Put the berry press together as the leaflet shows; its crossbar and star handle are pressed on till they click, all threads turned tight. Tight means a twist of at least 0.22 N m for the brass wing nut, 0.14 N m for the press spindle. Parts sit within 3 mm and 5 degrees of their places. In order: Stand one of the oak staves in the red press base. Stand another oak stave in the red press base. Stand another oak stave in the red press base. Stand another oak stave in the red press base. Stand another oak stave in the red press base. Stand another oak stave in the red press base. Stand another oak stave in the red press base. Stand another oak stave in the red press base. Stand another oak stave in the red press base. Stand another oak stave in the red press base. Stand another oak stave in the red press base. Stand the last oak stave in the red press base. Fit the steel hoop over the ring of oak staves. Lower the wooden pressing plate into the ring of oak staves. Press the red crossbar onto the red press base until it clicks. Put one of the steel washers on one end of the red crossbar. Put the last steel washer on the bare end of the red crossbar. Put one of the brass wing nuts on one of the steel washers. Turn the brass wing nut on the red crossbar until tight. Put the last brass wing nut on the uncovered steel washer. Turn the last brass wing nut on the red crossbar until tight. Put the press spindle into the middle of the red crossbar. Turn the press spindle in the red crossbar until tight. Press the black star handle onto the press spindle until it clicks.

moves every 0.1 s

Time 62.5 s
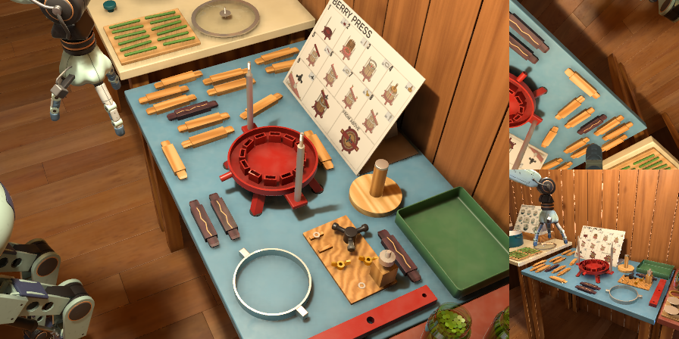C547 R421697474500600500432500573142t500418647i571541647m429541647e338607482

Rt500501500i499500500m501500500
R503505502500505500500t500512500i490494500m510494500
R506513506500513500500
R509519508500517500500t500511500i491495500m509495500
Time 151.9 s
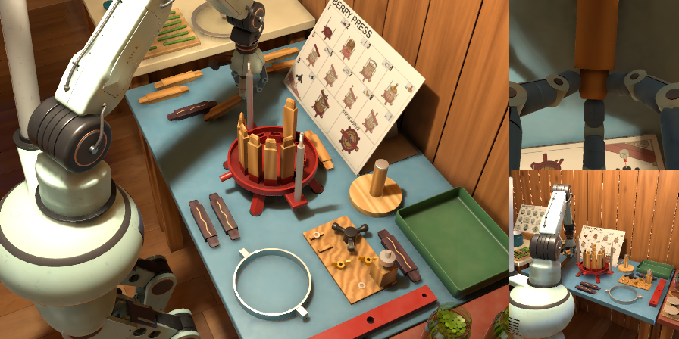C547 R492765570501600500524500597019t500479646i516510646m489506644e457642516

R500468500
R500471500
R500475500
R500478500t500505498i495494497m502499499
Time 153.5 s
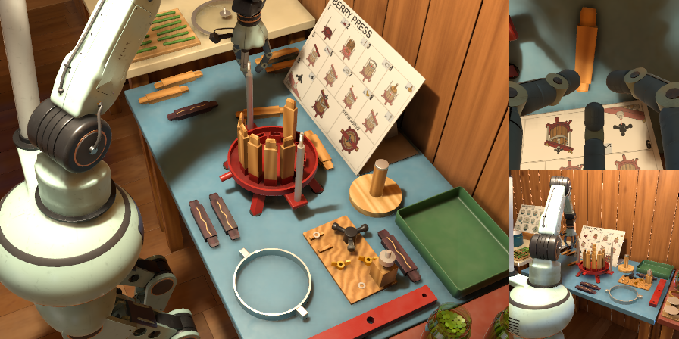C547 R496747569500600500525500597031t500475647i520511647m480512647e454635510

R534533501500504500500
R536535500500505500500
R535535500500505500500
R533534501501504499500
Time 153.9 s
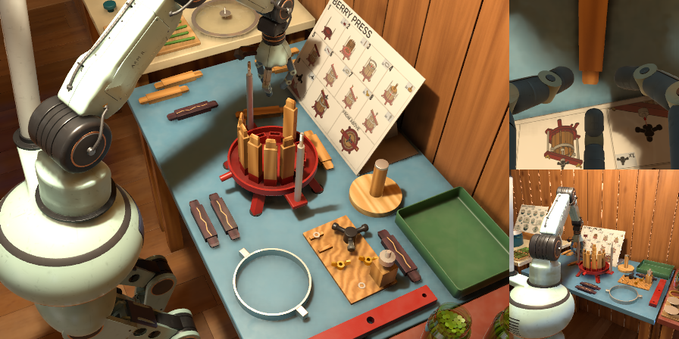C547 R511762570499600499532501595040t500472647i524514647m476514647e465649515

R529531501501503499500
R520523500
R509511500500501499500
hold
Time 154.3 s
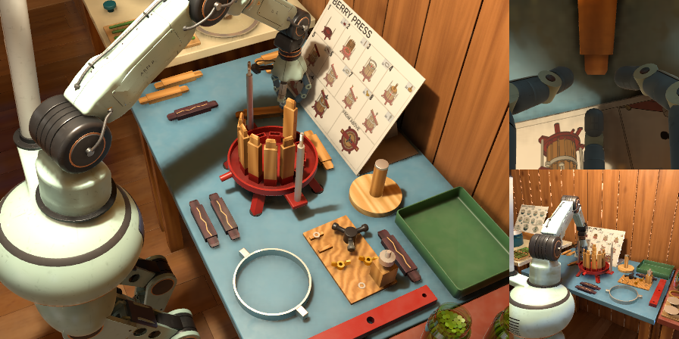C547 R519772570499600500535501594040t500472647i524514647m476514647e471659517

hold
R500500500
R500506500
R500517500500501500500
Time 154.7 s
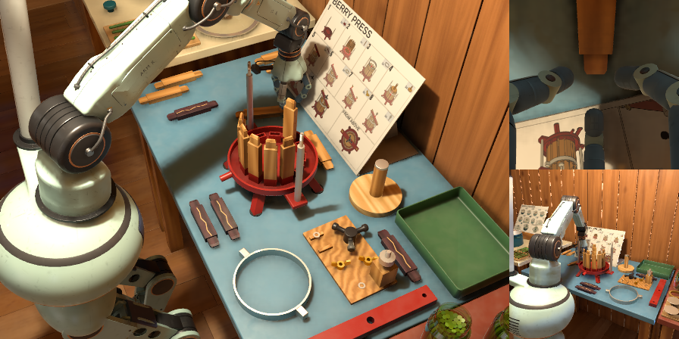C547 R519773570500600500535500594040t500472647i524514647m476514647e471659518

R500523500
R501520500
R501513499
R500506499
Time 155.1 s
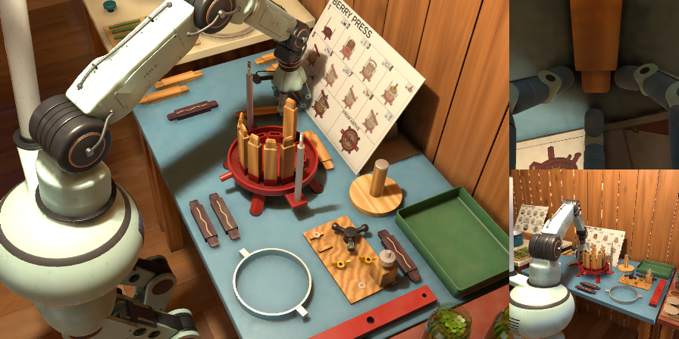C547 R520781570500600500536500593040t500472647i524514647m476514647e473665519

hold
hold
Rt500511500i491495500m510494500
Rt500503499i496498499m504498499
Rt500507498i491495497m509495497
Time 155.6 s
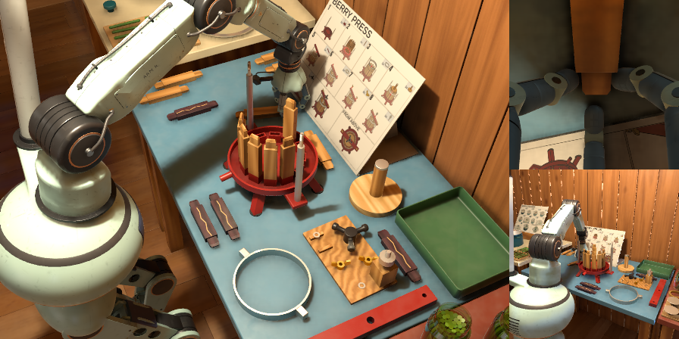C547 R520782570500600500536500593032t500477647i521512647m479512647e473665519

Rt500508497i489493495m511494495
Ri490494496
hold
R500495500i494493497
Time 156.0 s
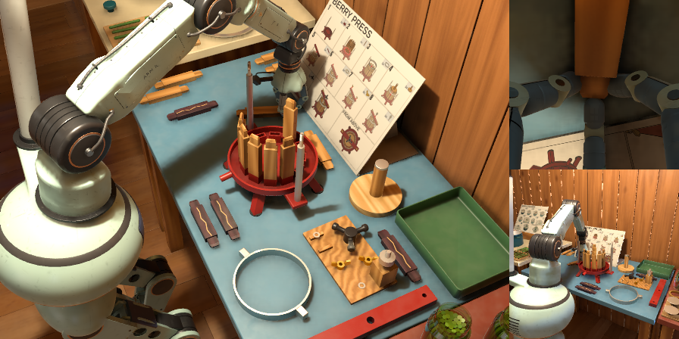C547 R520782570500600500536500593018t500481646i515512645m490506643e473665519

R500484500i494492497m501499500
R499473500
R499466500
R500464500
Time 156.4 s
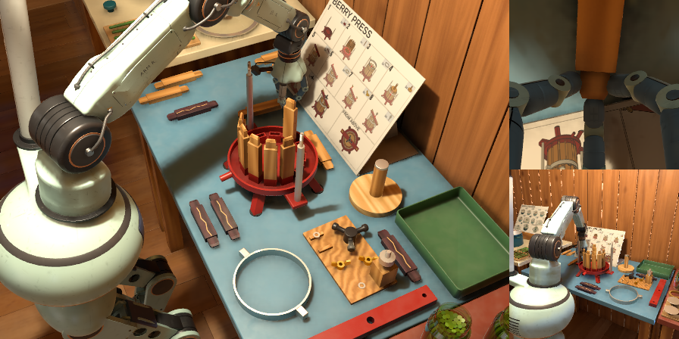C547 R520771570500600500536500593017t500480646i515511645m490506643e471658517

R500465500i495491496m501500499
R500466500
R500469500
R500473500
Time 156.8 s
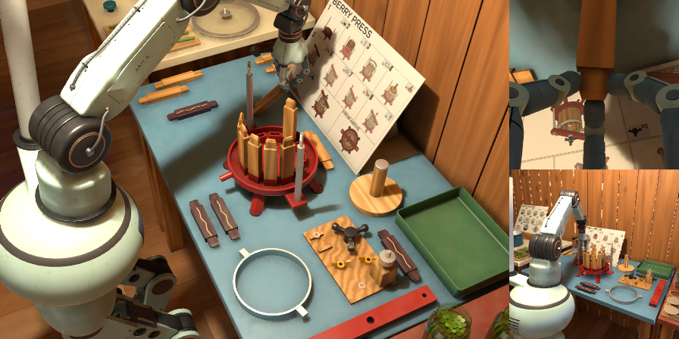C547 R520757570500600500536500593017t500480646i515511645m491505642e467650514

R500476500
R500478501t500507497i496491497
R500479500
R500483500
